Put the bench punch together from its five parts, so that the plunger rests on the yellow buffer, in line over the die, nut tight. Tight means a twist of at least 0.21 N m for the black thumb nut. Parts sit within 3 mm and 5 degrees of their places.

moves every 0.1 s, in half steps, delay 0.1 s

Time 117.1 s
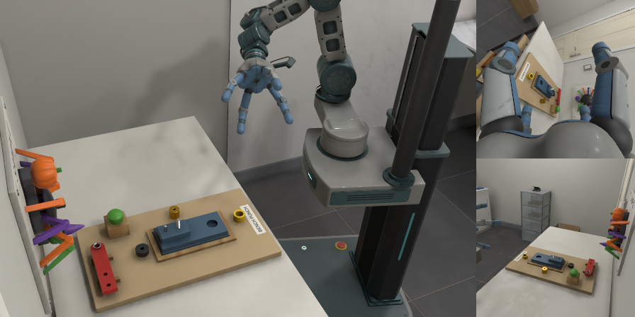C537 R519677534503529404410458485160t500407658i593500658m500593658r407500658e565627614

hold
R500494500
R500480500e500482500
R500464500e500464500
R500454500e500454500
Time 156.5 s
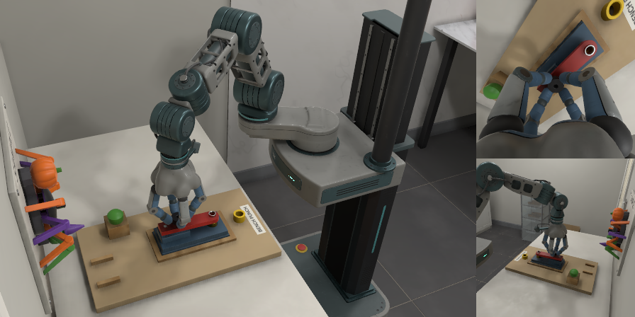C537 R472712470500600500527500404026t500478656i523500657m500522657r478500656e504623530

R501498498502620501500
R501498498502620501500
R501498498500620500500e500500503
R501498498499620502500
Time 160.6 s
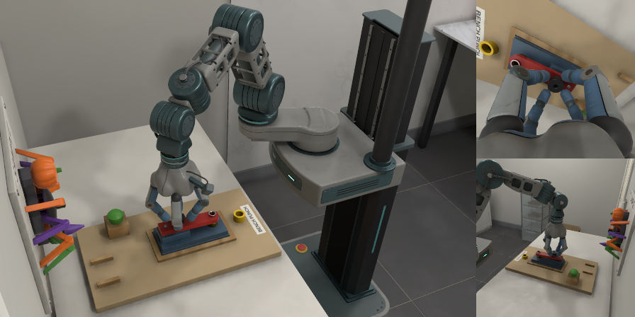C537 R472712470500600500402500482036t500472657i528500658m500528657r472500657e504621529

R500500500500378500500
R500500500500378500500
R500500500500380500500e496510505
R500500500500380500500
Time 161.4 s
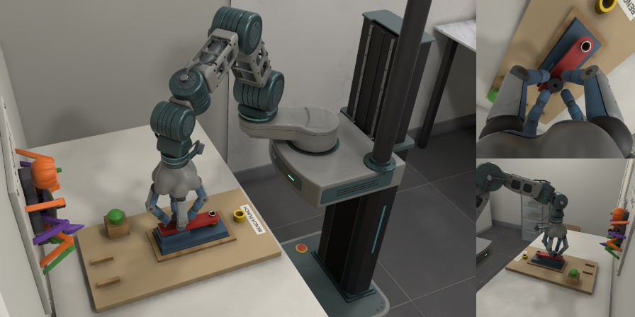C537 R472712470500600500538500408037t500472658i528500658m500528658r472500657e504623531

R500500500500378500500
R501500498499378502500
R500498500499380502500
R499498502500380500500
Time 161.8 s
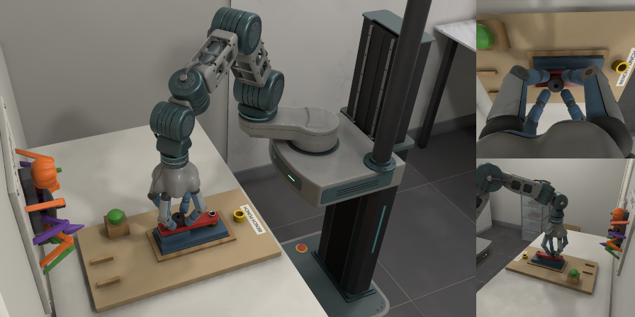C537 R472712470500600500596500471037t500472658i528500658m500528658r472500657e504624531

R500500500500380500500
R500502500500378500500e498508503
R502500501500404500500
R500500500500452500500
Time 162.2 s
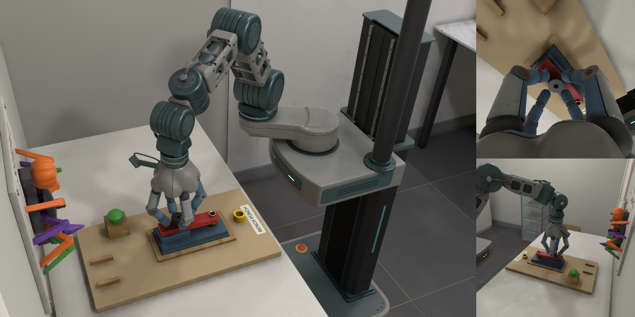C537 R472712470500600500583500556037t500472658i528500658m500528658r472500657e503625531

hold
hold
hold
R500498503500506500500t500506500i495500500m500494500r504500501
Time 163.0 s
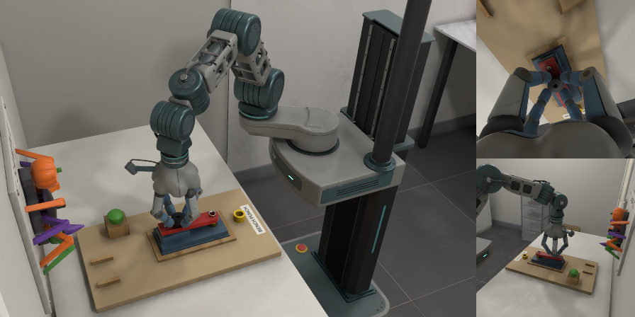C537 R472712470500600500576500565028t500477658i524500658m500524659r476500658e503625532

R500500500500598500500t500507497i492500496m500490495r508500496
R500502500500614500500t500512494i484500492m500483491r516500492
R500500500502618501500t500515493i479500490m500478489r520500490
R500500500502620501500i480500490e501502498
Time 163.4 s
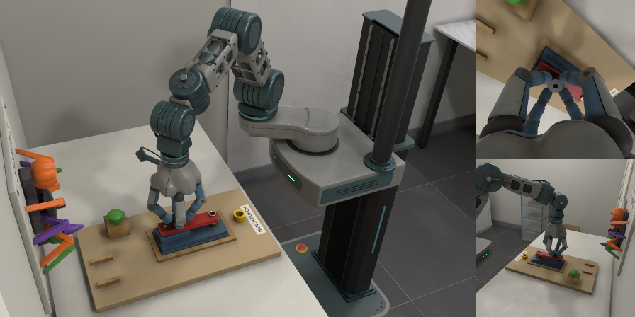C537 R472712470500600499599500511026t500478658i523500657m500523658r477500657e503624531

R500500500500620500500m500479489
R500498500500618500500
R500500500501618498500
R500500500500620500500
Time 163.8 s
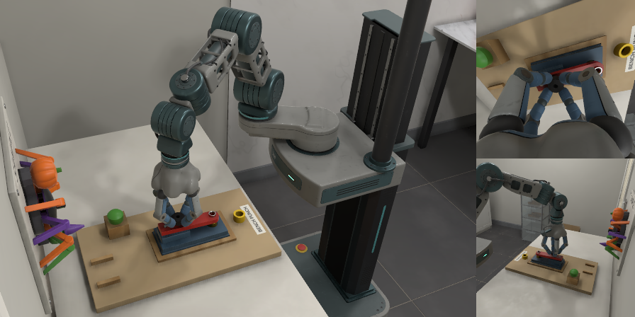C537 R472712470500600500572500431025t500478657i522500657m500522658r478500657e504624531

R500498500500620500500
R500500500500618500500
R500500500500618500500
R500498500500618500500
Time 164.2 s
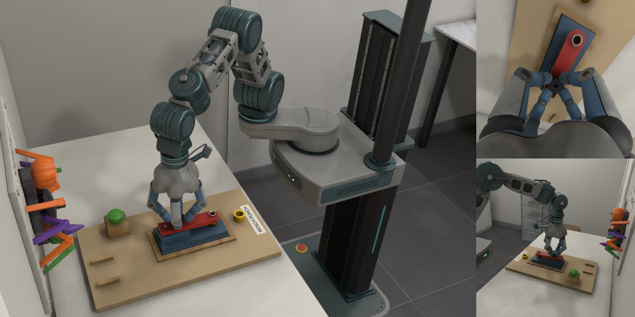C537 R472712470500600500494500400025t500478657i522500657m500522658r478500657e504623530

R500500500500618500500e499502502
R500500500500620500500
R500498500500620500500
R500500500500618500500
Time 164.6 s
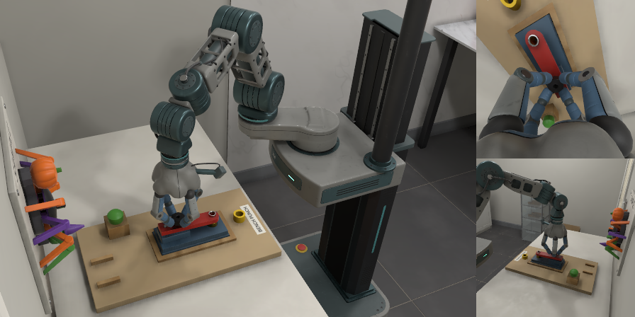C537 R472712470500600500420500440025t500478657i522500657m500522658r478500657e504622530

R500500500500618500500
R500500500498618499500
R500500500500620500500
R500498500500620500500
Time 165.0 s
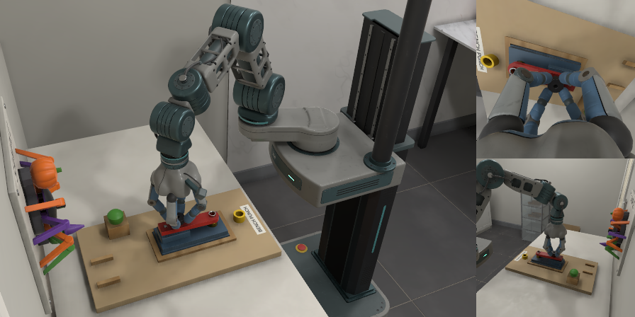C537 R472712470501600500403501523025t500478657i522500657m500522658r478500657e504621529

R500500500500618500500
R500500500500618500500
R500500500500618500500e502500501
R500500500500618500500
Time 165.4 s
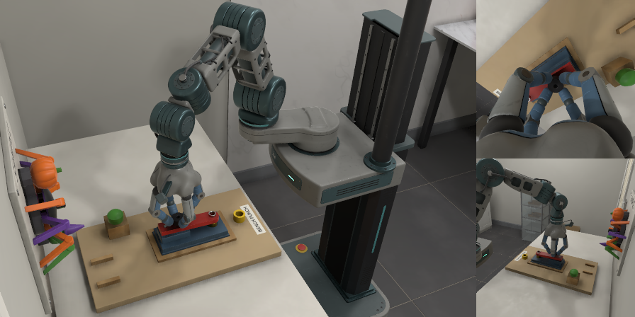C537 R472712470500600500455501589025t500478657i522500657m500522658r478500657e505620528

R500498500500612500500
R500500500500572500500
hold
hold
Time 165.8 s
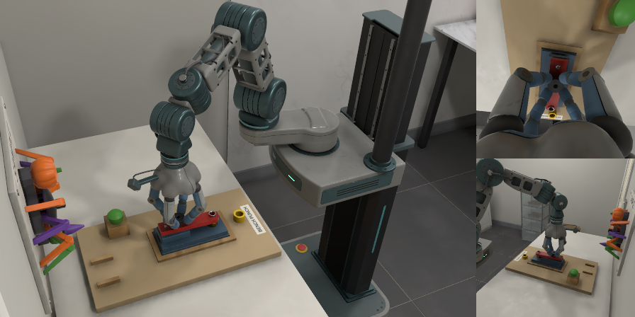C537 R472712470500600499526500596025t500478657i522500657m500522658r478500657e506619528

hold
R500498500500500500500
Rt500510495i486500493m500484492r514500493
R500500500500496500500t500503499i495500498m500494498r505500498
R500498500500484500500t500499500i501500500m500501500r499500500
R500498500500446500500t500497500i503500500m500503500r497500500
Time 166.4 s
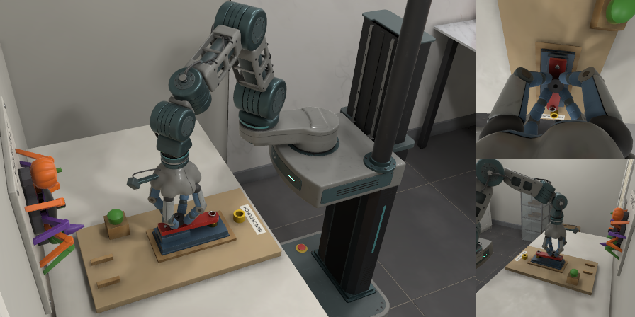C537 R472712470500600499527501596026t500477657i523500657m500523658r477500657e506619528

R500498500500404500500t500495500i505500500m500505500r495500500
R500498500500384500500
R500498500500380500500i502500500r498500500
R500498500500378500500r499500500
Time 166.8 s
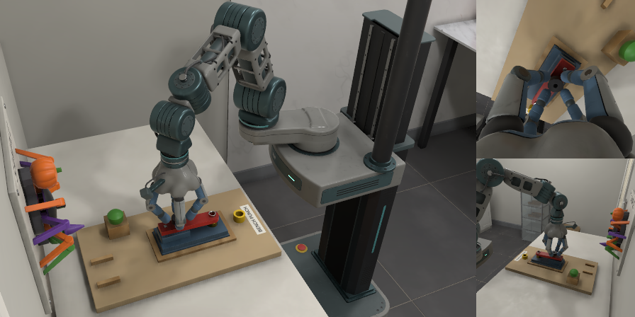C537 R472712470500600500469500595036t500473658i527500657m500527658r473500657e505620528

R500500500500378500500m500501499
R500500500500380500500
R499500502500380500500e494508508
R499500502500378500500i501500500
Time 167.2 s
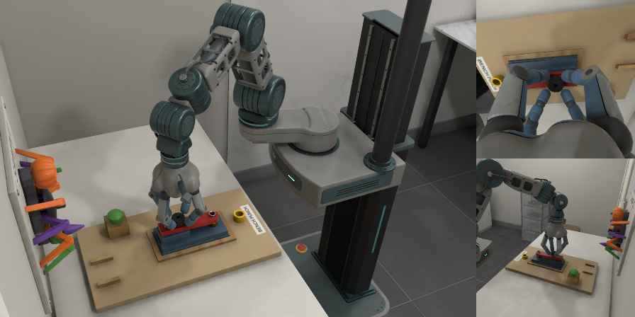C537 R472712470500600500407500536038t500472658i528500657m500529657r472500658e505621529

R500500503500378500500
R501500498500380500500
R501500498501380498500
R500500500501380498500
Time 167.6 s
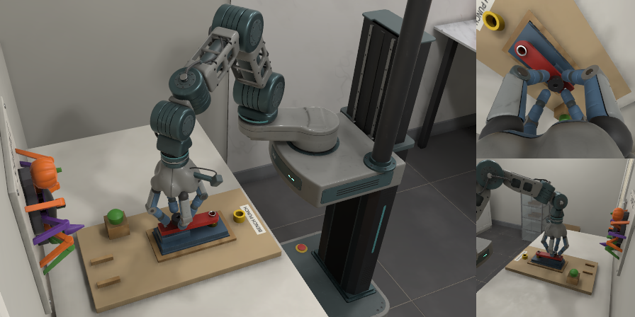C537 R472711470500600500414500450038t500472658i529500657m500529657r472500658e504622530

R500500500500380500500
R500500500500378500500
R500500500500378500500
R500500500500380500500e498508506
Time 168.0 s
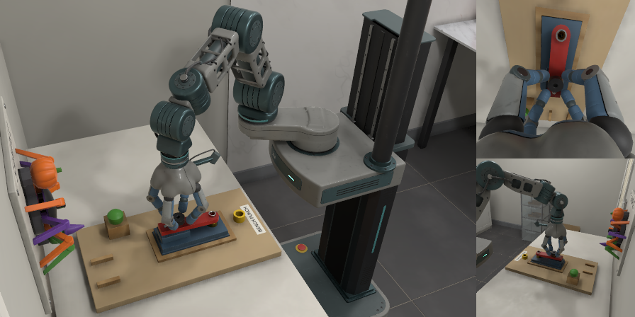C537 R472711470500600501484501401038t500472658i529500657m500529657r472500658e504622530

R500500500500380500500
R500500503500378500500
R500500500500378500500
R500500500500380500500
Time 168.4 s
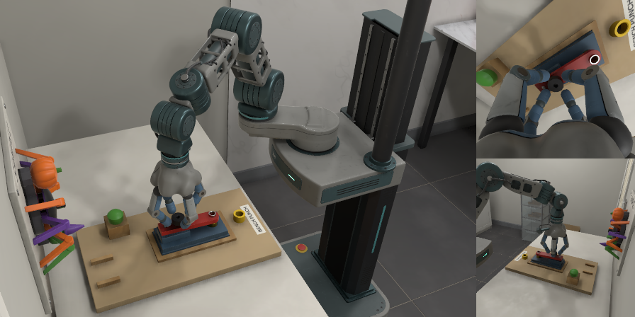C537 R472712470500600500567501426038t500472658i529500657m500529657r472500658e504624531

R500500500500380500500
R500500500500380500500
R500502500500378500500
R502502501500378500500
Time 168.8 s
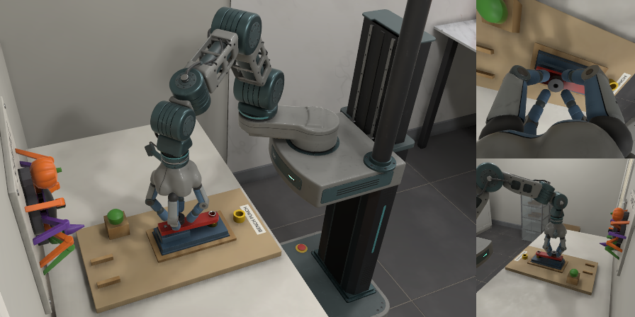C537 R472712470500600500600500505038t500472658i529500657m500529657r472500658e504624531

R500502500500388500500e499508504
R500500500500430500500
R500500500500472500500
hold
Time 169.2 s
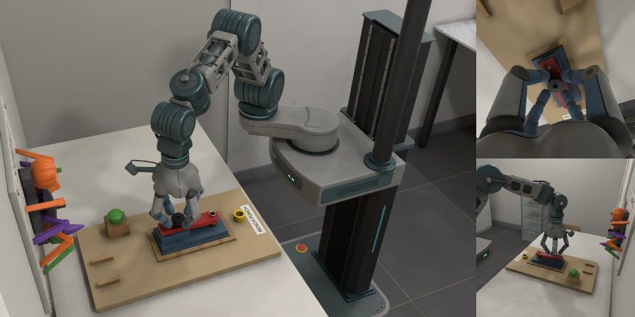C537 R472712470500600500570500571038t500472658i529500657m500529657r472500658e503625532

R500500500
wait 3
R500502500
hold
hold
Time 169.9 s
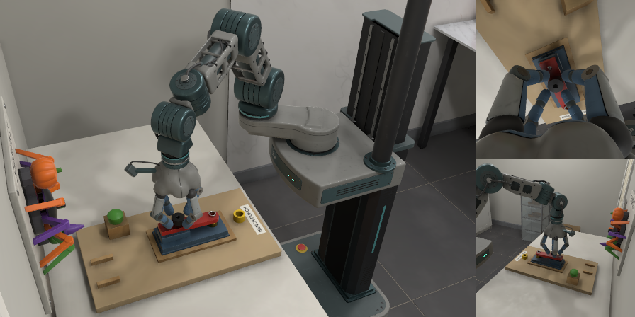C537 R472712470500600500568500573038t500472658i529500657m500529657r472500658e503625532

hold
R500500500500504500500t500506500i495500500m500496500r505500500
R500500500500510500500
R500500500500518500500t500506500i495500500m500496500r505500500
R500500500500530500500t500501500i495500500m500496500r505500500
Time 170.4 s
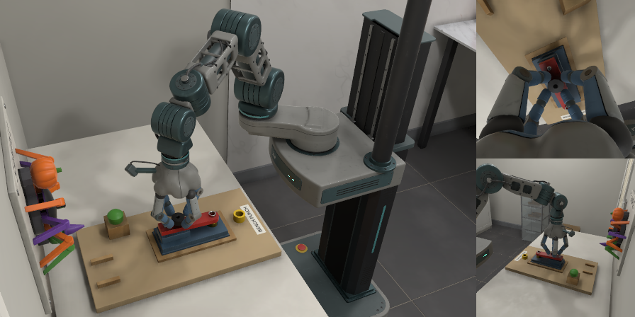C537 R472712470500600500571500571032t500476658i526500657m500526657r475500658e503625532

R499500502500564500500i500500499m500496500r501500500
R499500502500598500500t500505498i496500498m500497499r505500498
R500500500500616500500t500510496i488500495m500490495r512500494
R500500500500620500500t500515493i481500491m500483491r520500490
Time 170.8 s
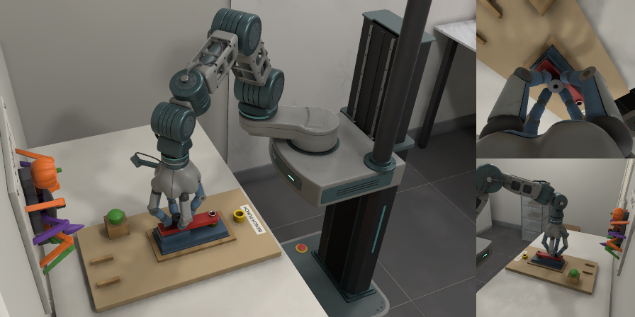C537 R472712470500600500594500533029t500476658i525500657m500524658r476500658e503624531

R502500501500620500500t500515493i480500491m500481491r521500490
R502498501500618500500r520500490e500502503
R502498501500618500500m500482491
R500498500500618500500
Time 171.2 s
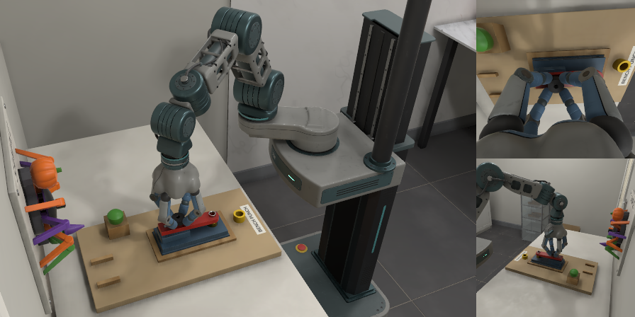C537 R472712470500600500586501449026t500478657i523500657m500523657r478500657e504624531

R501500498500620500500
R500498500500620500500
R500498500499618502500
R500500500500618500500
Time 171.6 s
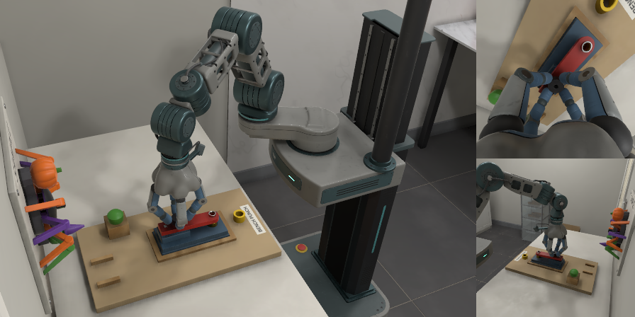C537 R472712470500600500516501401026t500478657i523500657m500523657r478500657e504623530

R500498500500620500500
R500498500500620500500
R500498500499620502500e500500500
R500500500500618500500
